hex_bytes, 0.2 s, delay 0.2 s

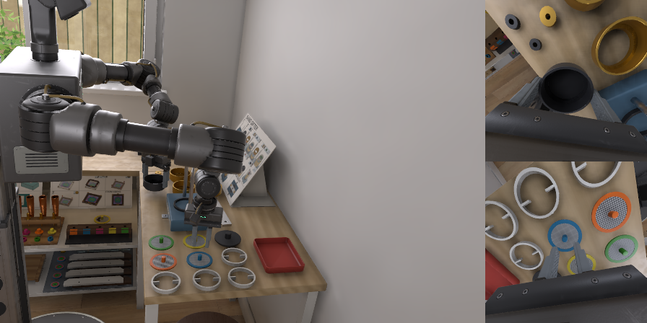R -38 732 1050, 0 100 0, -100 0 1, 29. L -256 735 1439, 0 100 0, 86 0 -50, 91. Base. Camera 1556, 5 39 92, 99 -13 0

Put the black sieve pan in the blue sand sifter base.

800800800800800800BCC6ED98C6D1800800800438800800800
